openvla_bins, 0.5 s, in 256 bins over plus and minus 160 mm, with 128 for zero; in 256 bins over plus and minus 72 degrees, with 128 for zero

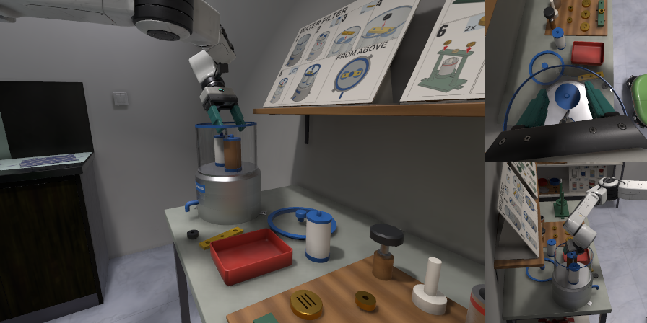R -33 -99 676, 38 88 -27, -77 15 -62, 66. Camera 321, -3 -98 -22

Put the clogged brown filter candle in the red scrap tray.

128 156 135 129 128 128 178
